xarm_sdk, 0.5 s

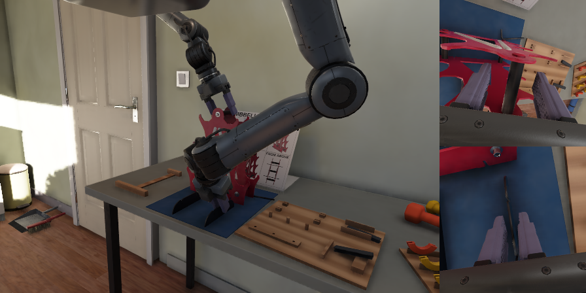R 237 -75 35, 52 1 -85, 1 -100 0, 19. L 383 14 284, 20 -40 -90, 2 -91 41, 58. Base. Camera -415 -477 400, 82 52 -24, 54 -84 4
right.set_servo_cartesian([236.7, -75.0, 34.8, -179.7, -31.6, 0.2])
right.set_gripper_position(174)
left.set_servo_cartesian([383.0, 13.9, 283.8, 155.4, -10.0, 5.9])
left.set_gripper_position(528)
base.move(0.0, 0.0, 0.0)

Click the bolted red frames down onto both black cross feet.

right.set_servo_cartesian([227.9, -73.7, 52.3, -179.7, -32.2, 0.2])
right.set_gripper_position(183)
left.set_servo_cartesian([382.9, 14.0, 284.3, 155.4, -10.0, 5.9])
